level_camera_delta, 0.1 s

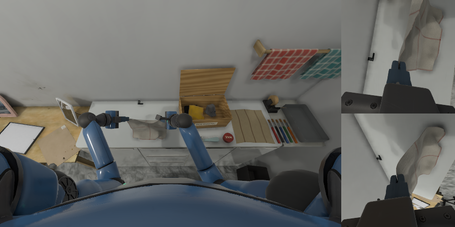R -44 683 385, -47 75 47, -1 53 -85, 2. L -268 682 388, 47 75 46, -1 53 -85, 2. Base. Head 0 58. Camera 882, 0 85 53, 100 0 0

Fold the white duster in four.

R501508517495500500501 L500508517495500500502 B500500500
